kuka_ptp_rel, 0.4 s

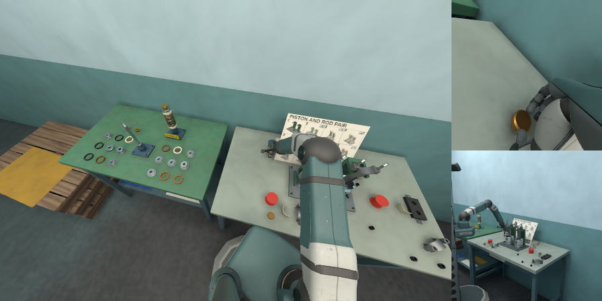R joints -32 64 82 -4 0, 613 365 15, 0 0 -100, 85 53 0, 20, tips 16 20 106, 17 65 108, 6 43 74. Torso joints 701. Base. Head 40 55. Camera -5 220 841, 44 37 -82, 64 -77 0

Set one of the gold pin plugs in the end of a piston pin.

GRIP(1.5)
SET_thumb({thumb_x 0.7, thumb_y 6.7, thumb_z -0.8})
SET_index({index_x 0.9, index_y -2.3, index_z -2.1})
SET_middle({middle_x 0.0, middle_y 0.0, middle_z -4.9})
